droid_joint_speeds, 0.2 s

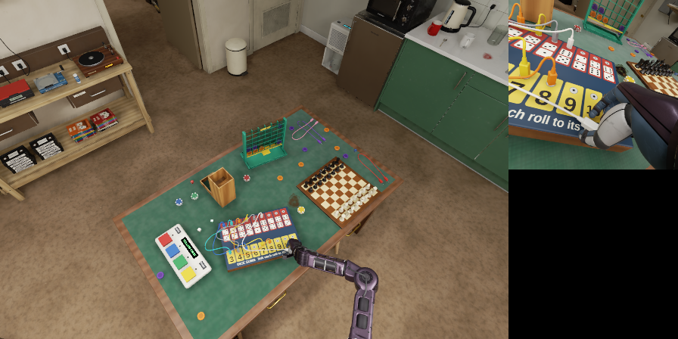R joints 93 52 -111 93 51 -51 95, 602 -248 52, 12 23 -97, 87 -50 0, 12, tips 13 22 105, 13 57 105, 5 37 62, -8 34 56, -18 33 50. Torso joints 546. Base. Camera 205 140 1472, 52 -26 -81, -44 -90 0

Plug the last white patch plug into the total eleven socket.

[0.00, 0.00, 0.00, 0.00, 0.00, 0.00, 0.00, 0.87, 0.000, 0.000, 0.000, 0.003, -0.021, -0.003, 0.000, 0.000, 0.000, 0.000, 0.000, 0.000, 0.000, 0.000, 0.000, 0.000, 0.000, 0.000, 0.00]
